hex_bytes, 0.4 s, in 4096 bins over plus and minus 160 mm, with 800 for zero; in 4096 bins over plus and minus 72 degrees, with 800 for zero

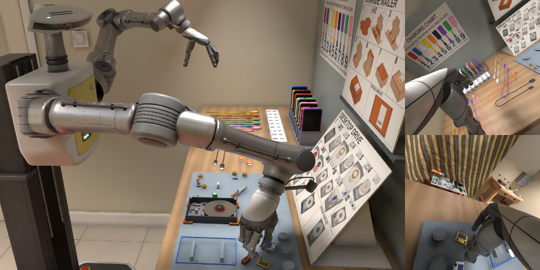R 123 619 751, -3 100 -4, -64 -6 -77, 13, tips 16 30 122, 18 71 124, 7 47 80, -11 44 71. L -18 327 1558, 0 100 0, -100 0 9, 104, tips 9 10 133, 25 -112 135, 6 -113 135, -11 -113 131. Base. Camera 662, -1 38 92, 100 2 0

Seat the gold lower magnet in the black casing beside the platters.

84E7F486B800800800E5D8028178007F37F5800800800800800800800800800800800800800000800800800800800800800800800800800800800800800
